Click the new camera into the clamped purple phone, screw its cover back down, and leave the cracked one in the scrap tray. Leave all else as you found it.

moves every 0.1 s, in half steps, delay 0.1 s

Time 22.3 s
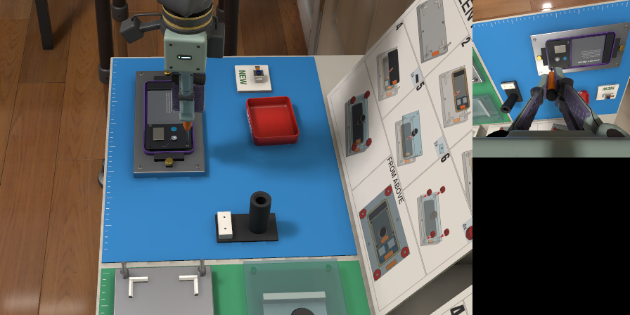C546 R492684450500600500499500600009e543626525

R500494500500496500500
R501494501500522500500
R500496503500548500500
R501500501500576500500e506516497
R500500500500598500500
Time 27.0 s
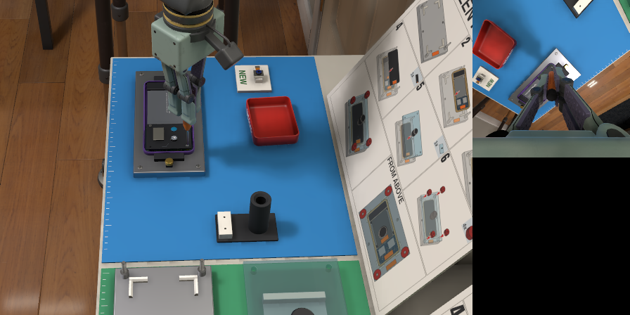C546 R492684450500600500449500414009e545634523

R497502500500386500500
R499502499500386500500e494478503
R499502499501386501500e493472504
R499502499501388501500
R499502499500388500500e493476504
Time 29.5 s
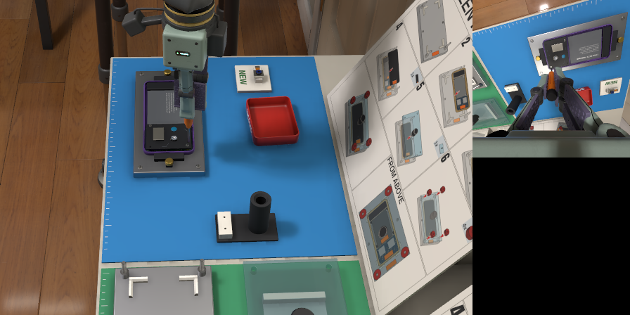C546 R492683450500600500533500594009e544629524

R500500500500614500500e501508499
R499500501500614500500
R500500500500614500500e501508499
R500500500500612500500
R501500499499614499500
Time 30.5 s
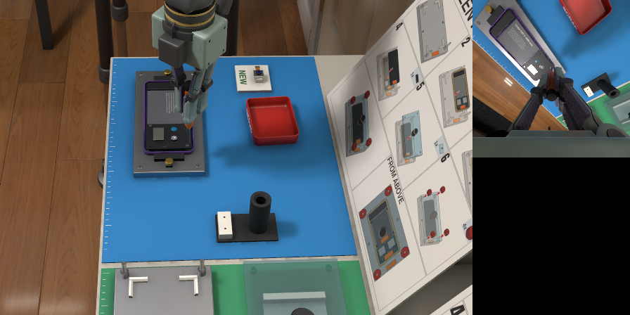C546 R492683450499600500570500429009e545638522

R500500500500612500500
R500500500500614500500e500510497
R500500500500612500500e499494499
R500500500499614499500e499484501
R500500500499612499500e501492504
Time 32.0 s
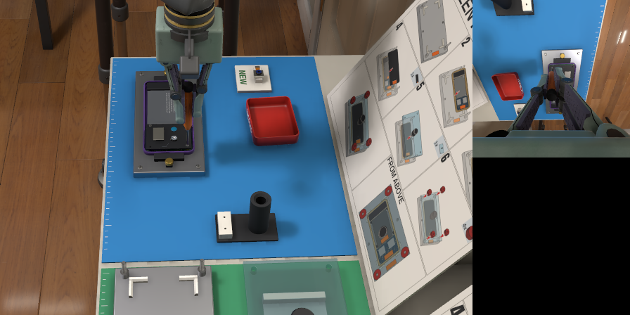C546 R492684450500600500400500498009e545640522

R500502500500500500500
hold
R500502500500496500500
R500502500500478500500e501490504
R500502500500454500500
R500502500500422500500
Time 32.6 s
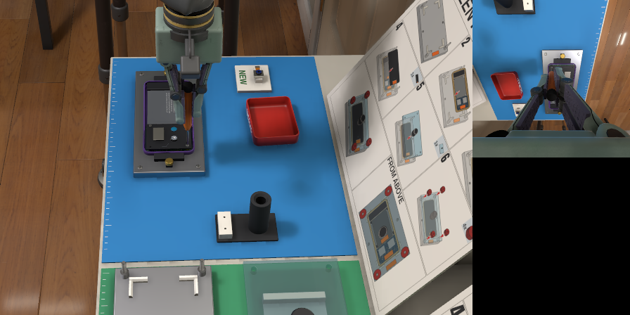C546 R492684450500600500401500488009e545638522

R499502501500400500500e500484506
R499502501500390500500
R499502501500388500500e499480504
R499502499500388500500
R499502499500386500500e497476506
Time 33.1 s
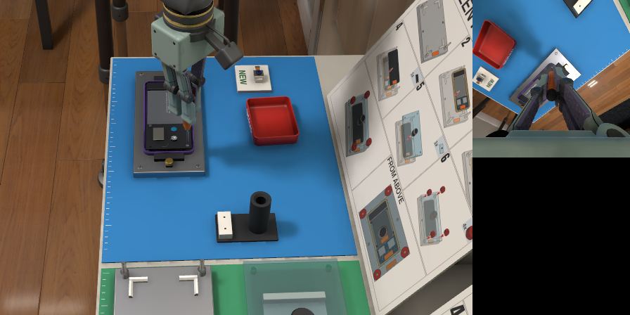C546 R492684450500600500449500414009e545634523

R499502499500386500500
R499502499500388500500e496478504
R499502499500386500500e494478503
R499502499499386501500e494474506
R499502499499386501500
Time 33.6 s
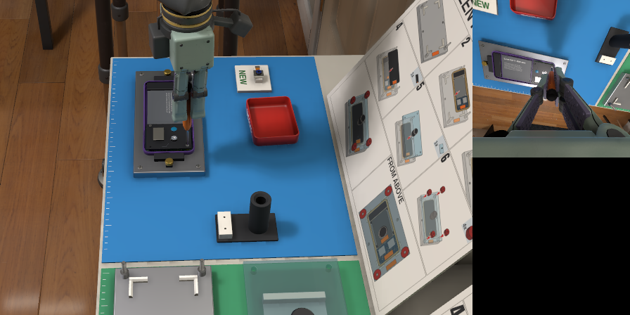C546 R491684450500600500546500411009e543628524

R499502499500386500500e493474504
R500502497501388501500e499498499
R500502497500386500500
R500502497499388501500
R499502499499386501500e503502503
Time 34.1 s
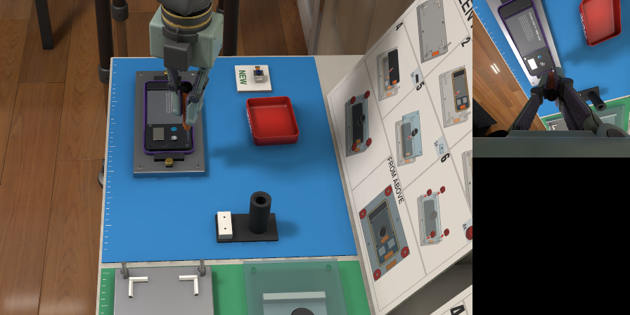C546 R491684450500600500600500491009e542625524

R501502499499386501500
R501502499500386500500
R501502499500386500500e501506499
R501502499500386500500
R501502499499386501500
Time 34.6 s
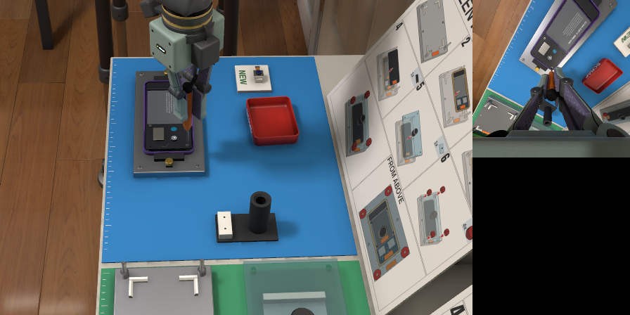C546 R492684450500600500560500580009e542626524

R501502499499394501500e503506500
R500502500500422500500
R500502500500454500500
R500498500500480500500
R500494500500498500500
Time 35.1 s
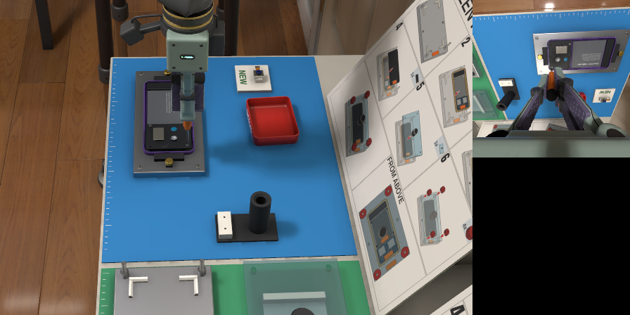C546 R492684450500600500494500600009e543626525

R501494501500522500500
R501496504500546500500
R501500501500576500500
R500500500500600500500e507528496
R500500500500612500500e503516497
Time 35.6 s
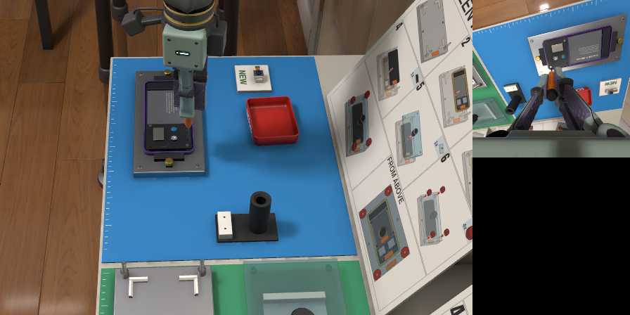C546 R492683450500600500533500594009e544630524

R500500500500612500500e501506499
R500500500500612500500
R500500500500614500500e503516497
R500502500500612500500
R500498500499612499500e501518496
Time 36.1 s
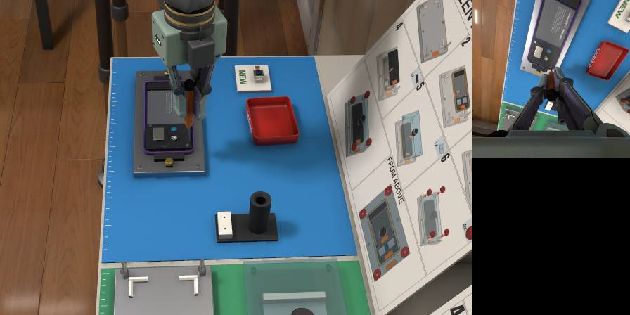C546 R492683450499600500598500522009e544634523

R500500500500614500500
R500500500500614500500e501516496
R500500500500612500500
R499500501499614499500e500516494
R500502500499612499500
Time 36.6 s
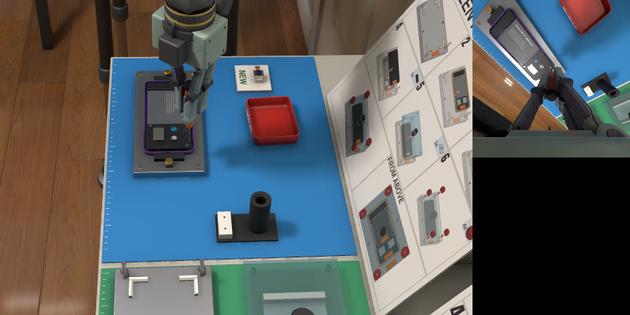C546 R492683450499600500571500429009e545639522

R500500500500614500500e500512497
R500500500500614500500
R500500500500614500500e499488501
R500500500500614500500e500480506
R500498500499612499500
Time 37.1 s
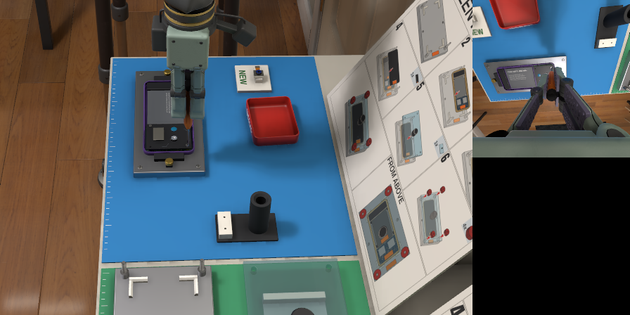C546 R492683450500600500477500403009e545639522

R500500500500612500500e501512499
R500502500500614500500
R500500500500614500500e500496500
R500500500500606500500e500480506
R500498500499580499500
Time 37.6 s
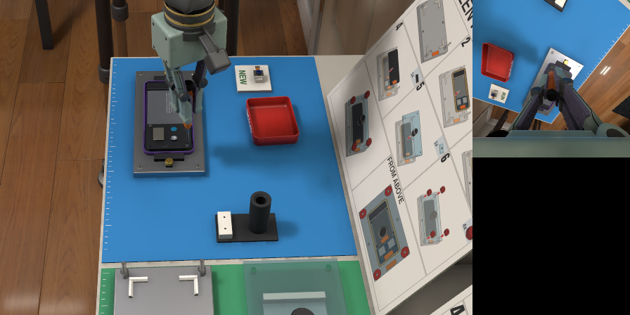C546 R492683450500600500406500467009e545639522

R500500500500548500500
R500504500500520500500
R500508500500506500500
hold
hold
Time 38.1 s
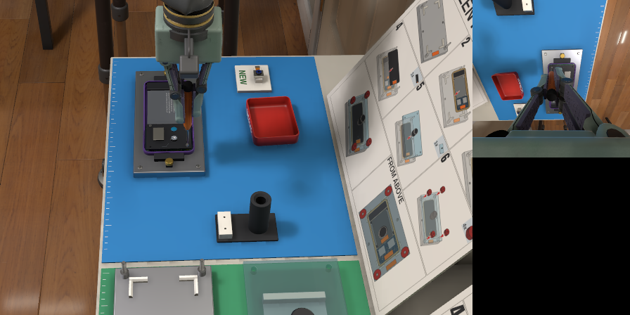C546 R492684450500600500400500497009e545640522

R500504500500478500500e500490503
R500504500500452500500
R500504500500422500500
R500502500501398501500e499488501
R500502500500388500500
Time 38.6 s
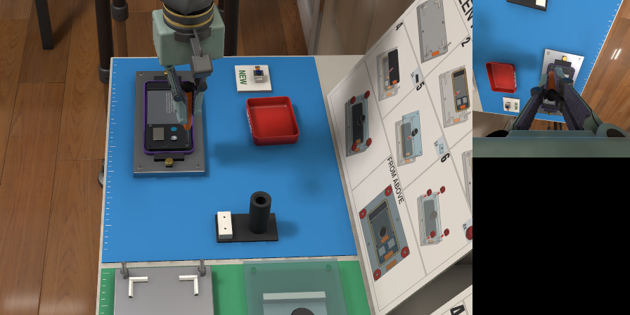C546 R492684450500600500409500459009e545637522

R499502501500386500500e499480504
R499502501500386500500e499476507
R499502501500386500500
R499502499500386500500e496478504
R499502499501388501500
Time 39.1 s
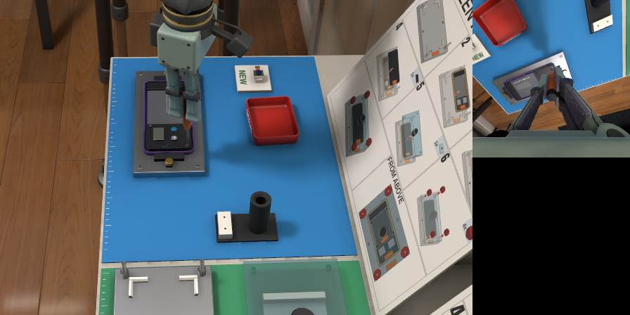C546 R492684451500600499486499401009e544632524

R499502499501386501500e496478504
R499502499500388500500
R499502499500388500500e493472504
R499502499500386500500
R499502499500386500500
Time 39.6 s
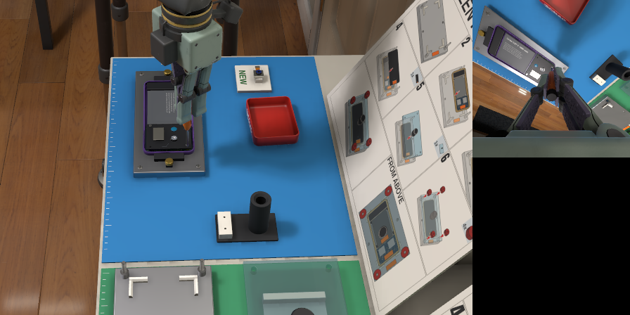C546 R491684450500600500577500436009e543626525

R499502499500388500500e500502500
R500502497500388500500
R500502497499388501500e501506499
R501502499499388501500
R501502499499388501500
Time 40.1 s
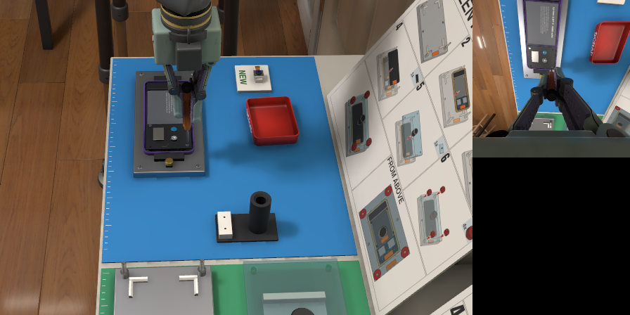C546 R491684450500600500595500531009e542625525

R501502499500386500500e501504499
R501502499500386500500
R501502499500386500500
R501502499499394501500e501502501
R500502500500420500500e506516500
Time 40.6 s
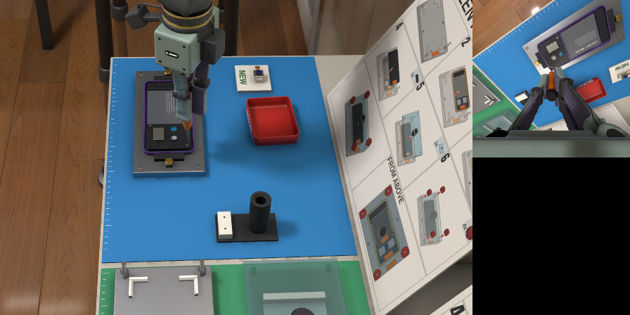C546 R492684450500600500524500597009e542625525

R500502500500454500500
R500498500499478501500
R500494500499498501500
R499494501500522500500
R499496504500548500500
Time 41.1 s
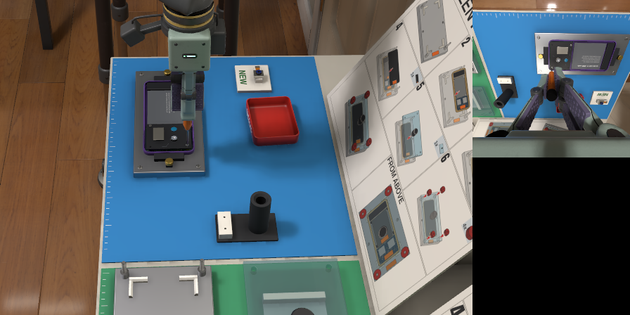C546 R492683450500600500496500600009e543627525

R499500504500578500500
R500500503500600500500e504520496
R500500500500612500500e501512496
R500500500500614500500e500506497
R500500500500614500500
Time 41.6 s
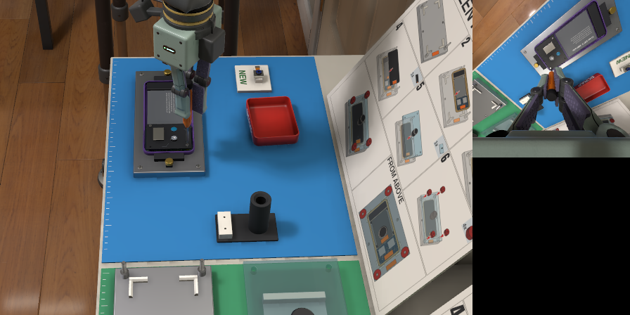C546 R492683450499600500569500573009e544631524

R499500499499614499500e501522493
R500500500499614499500
R500500500500612500500e501516496
R500500500500614500500
R500500500500616500500e500516494
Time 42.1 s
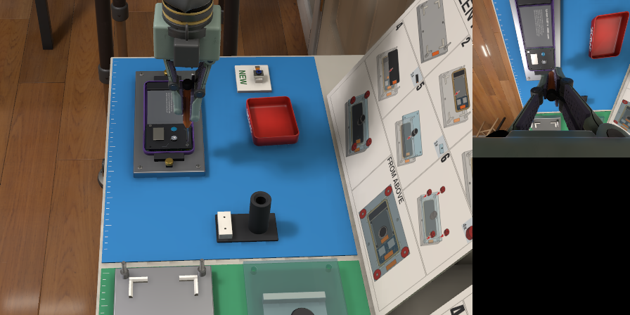C546 R492683450499600500598501480009e545636523

R500500500499616499500
R500500500499614499500e501512499
R500500500500614500500
R500500500500608500500
R500500500500582500500e499508496
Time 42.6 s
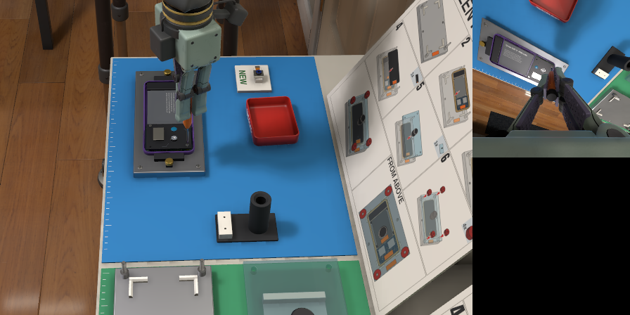C546 R492683450499600500533500406009e545641521

R500502500500546497500e497486500
R500504500500520497500e499476504
R500508500500508500500e500480506
Re500490503
hold
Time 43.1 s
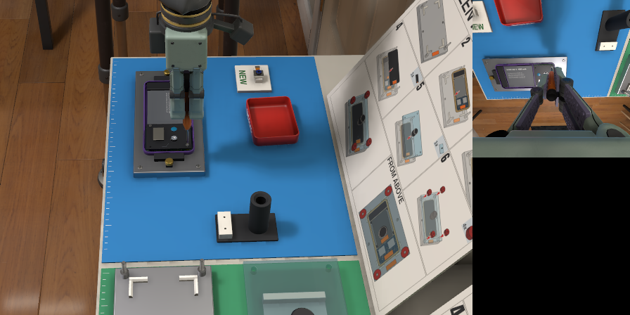C546 R492684450500600500502500400009e545637522

hold
R500502500500478500500
R500502500500454500500
R500502500500428500500e499488501
R499502499500408500500
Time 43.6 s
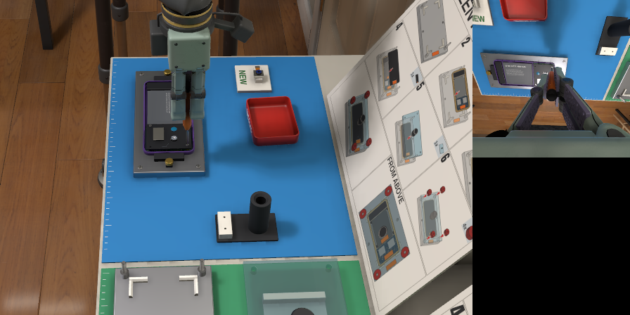C546 R491684450500600500522500402009e544636522

R499502499500396500500e497476506
R499502499500396500500
R500502500500396500500
R501502499500398500500e499484504
R501502499500396500500e497476506
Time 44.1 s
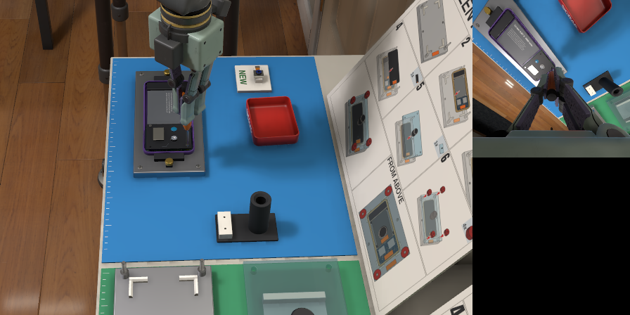C546 R491684450500600500591500458009e544632523

R501502499500398500500
R499502499500398500500e494480503
R500502497500396500500
R501502499499396501500e494474506
R501502499499400501500e499488504
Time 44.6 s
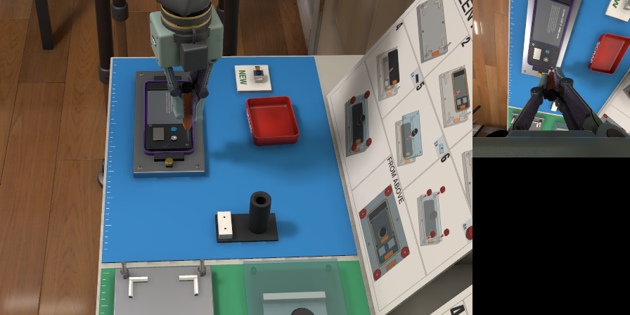C546 R491684450500600501589500546009e542626524

R500502500500426500500e503510500
R500502500500456500500
R500502500500482500500
hold
R500502500500500500500
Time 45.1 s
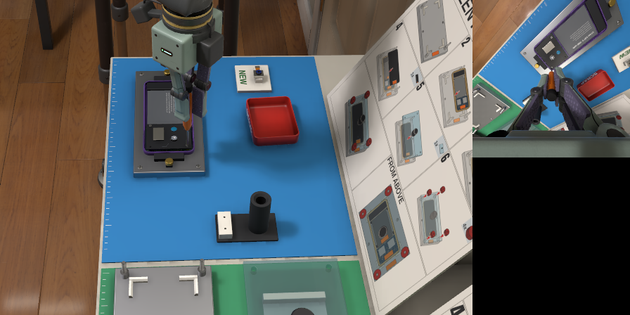C546 R492684450500600500558500581009e543627524

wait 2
R500496500500502500500
R499490501500508500500
R496486501500528500500
R494488503500550500500
R492488506500576500500e501510496
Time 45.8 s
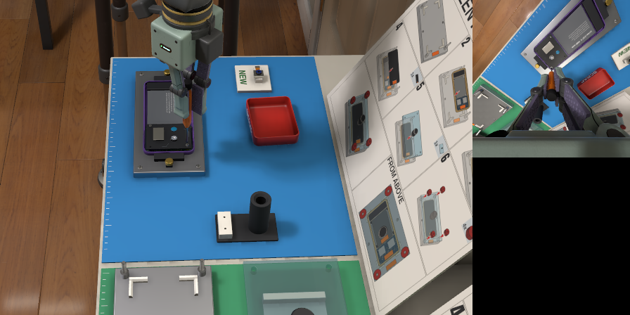C546 R491682450500600500568500573009e543627524

R489486509500598500500e501512496
R487490510500610500500e501516493
R489496509500612500500e503520494
R489500509500614500500e501520493
R489500509500614500500e501524493
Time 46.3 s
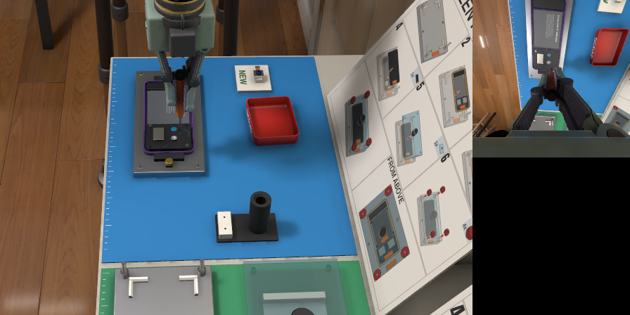C546 R488680452500600500600500492009e544632523

R487500510500612500500e500522492
R487500507500610500500e501524493
R487502510500614500500e499522490
R489502509500614500500e500510497
R489502509499614499500e499490501
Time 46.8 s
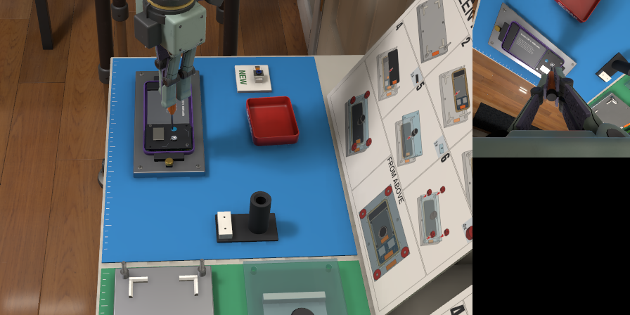C546 R485680454499600500547501412009e544637521

R489500509499612499500e499490501
R487500510500612500500e500508497
R486502509501612501500e500510497
R486502509500614500500e499490501
R489500509500612500500e499492501
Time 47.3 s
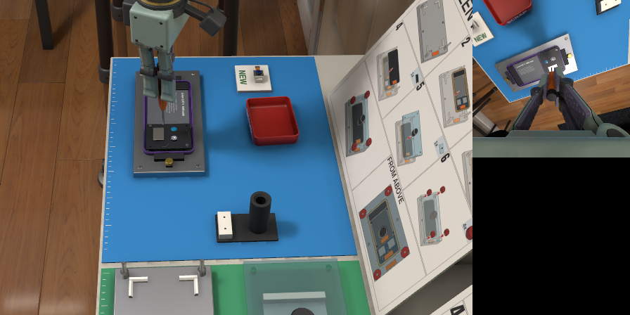C546 R482681457500600500450500413009e543636521

R490500510500612500500e500510497
R489502509500612500500e501512499
R489500509500608500500e499490501
R489500509500606500500e499490501
R490500507500588500500e500506497
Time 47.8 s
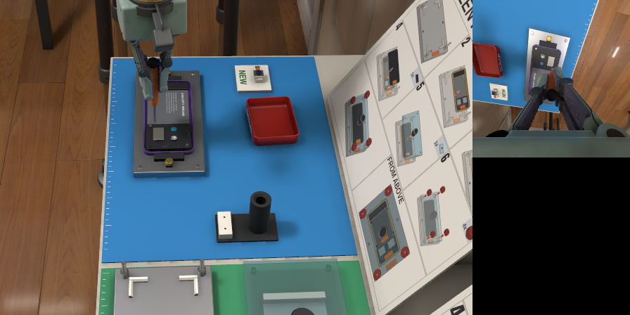C546 R479681459500600500400500495009e543635521

R493502504501562501500e500510497
R496500501501534501500e500508497
hold
hold
hold
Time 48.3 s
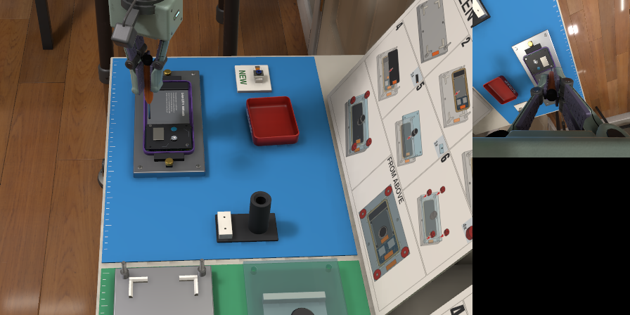C546 R478681460499600501405499533009e543637520

hold
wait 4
R501506501499502499500
R503512500
R501514499
R500514500
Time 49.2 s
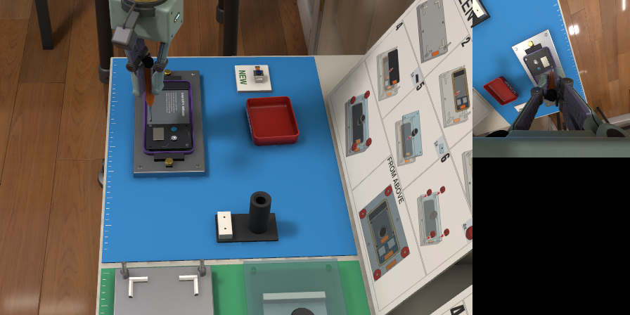C546 R478683460500600500406500533009e543638520

R499512501
R500510500
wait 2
R500502500
R500498500
R497496500
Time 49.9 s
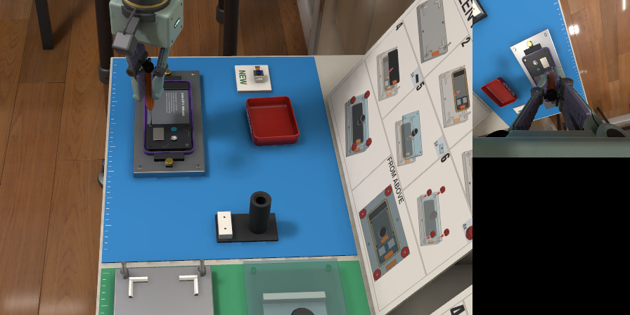C546 R478684460500600500406500533009e543639520

R494496500
R497498500
R503500500
R504504501
R501508501
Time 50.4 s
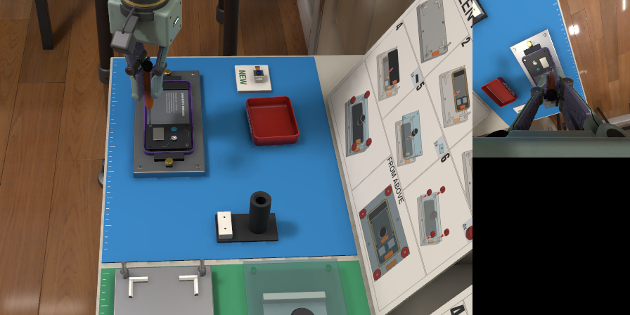C546 R478684460500600500406500533009e543639520

hold
hold
R500502497
R500498497
R500496500
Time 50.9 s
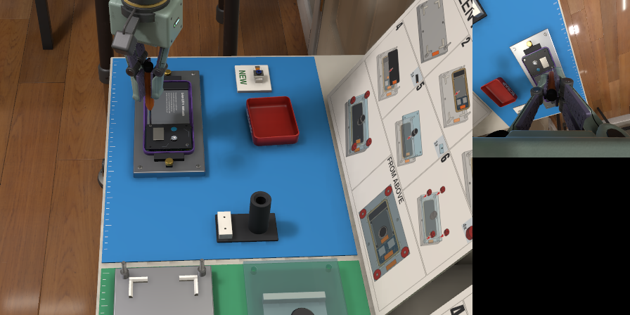C546 R478684460500600500406500533009e543640520

hold
R500502500e501492504
R499508499e501500501
Re501500501
hold
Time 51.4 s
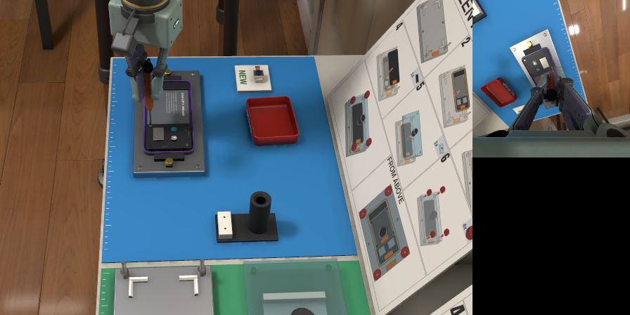C546 R478684460500600500406500533009e543639520

R500502500
hold
R500502500500498500500
R500502500500480500500
R500502500499456501500
R500502500499426501500e503490506
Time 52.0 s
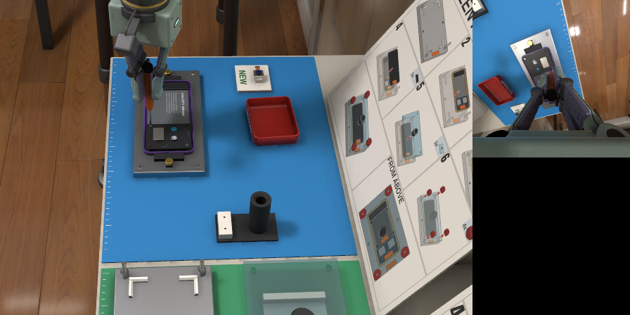C546 R478684460500600500402500519009e543638520

R500502500500406500500e501480507
R500502500500394500500
R499502501500392500500e499476507
R499502501500390500500
R497502500500394500500e496470507
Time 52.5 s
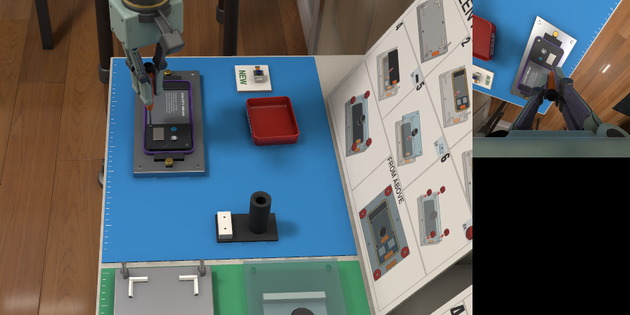C546 R478684460500600500425500434009e543633522

R497502500500392500500
R497502500500392500500e496470507
R499502499499394501500
R499502499500392503500e494472509
R499502499499392501500e499496501
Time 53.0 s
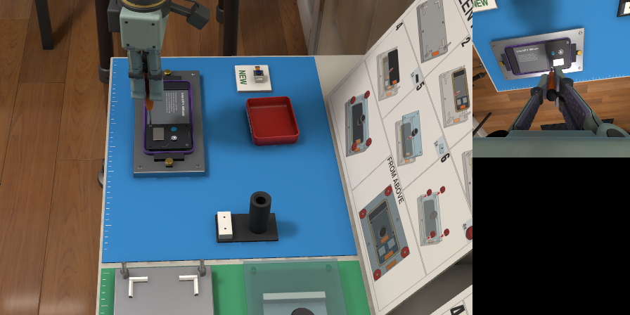C546 R478684460500600500510500401009e542626524

R499502499500390500500
R499502499500390500500
R499502499500390503500e501506499
R499502499499392501500
R499502499499392501500
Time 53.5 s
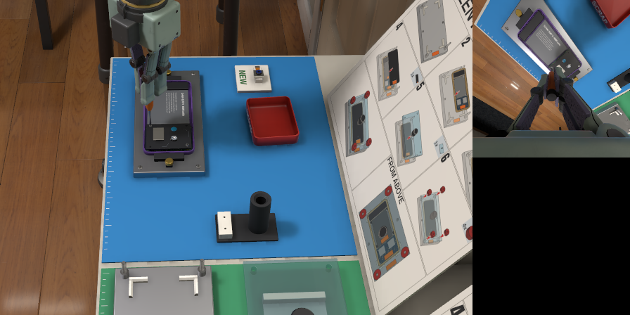C546 R477684460500600500588500453009e542626524

R500502497500392500500e500504497
R500502497501392501500
R500502497500392503500
R500502497499392501500e503508500
R500502497499394499500
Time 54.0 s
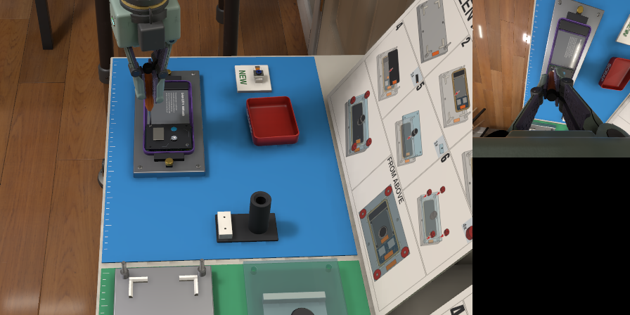C546 R477684460500600500589500546009e542625523

R500502497500392500500
R501502499499392501500e504506501
R501502499499398501500
R501502499499424501500
R500502500499454501500
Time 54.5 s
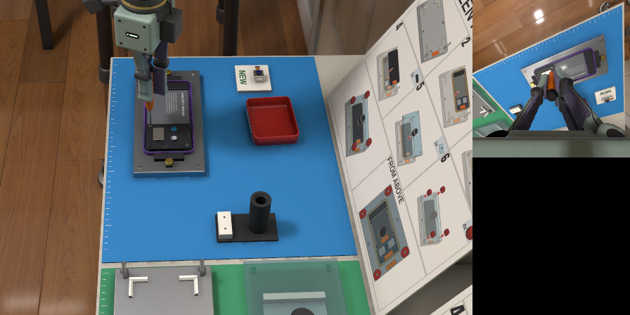C546 R478684460500600501522500598009e541625523

R499498499
R499494499500498500500
R500494500500522500500
R503496503499546501500
R503500503500576500500e507520499
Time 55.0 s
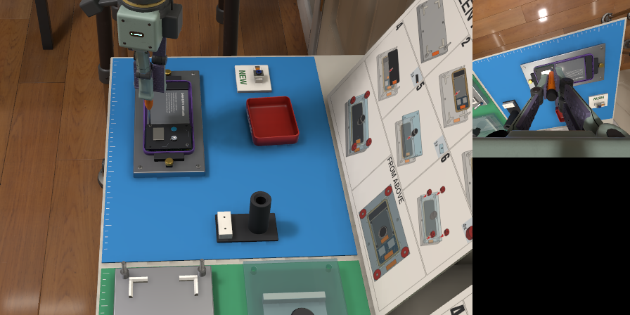C546 R478684460500600500529500596009e542626524

R501500501500600500500
R500500500499610499500e503524491
R500500500499612499500e501512496
R500500500499612499500e499508496
R500500500501612499500
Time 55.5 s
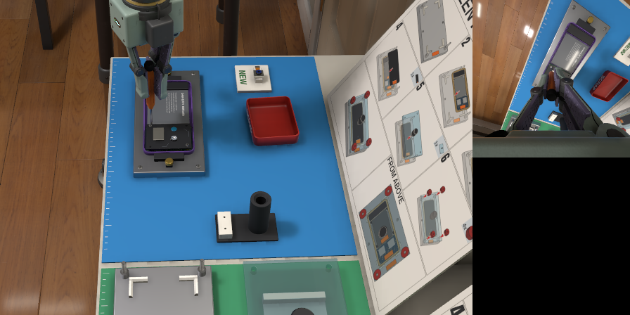C546 R478683460500600499595500532009e543631523

R500500500500612500500e501524493
R500500500500614500500
R500500500500612500500e501524493
R500500500500612500500
R500500500500614500500e500518494
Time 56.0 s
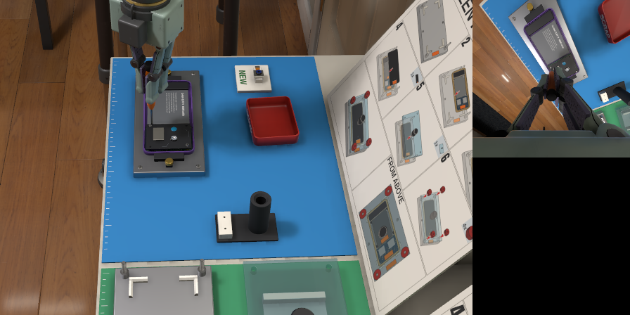C546 R478683460499600500578501437009e543638521

R500500500499612499500
R500500500499612499500e499490501
R499500501500612500500e500488503
R500498500500612500500e500500500
R500502500500614500500
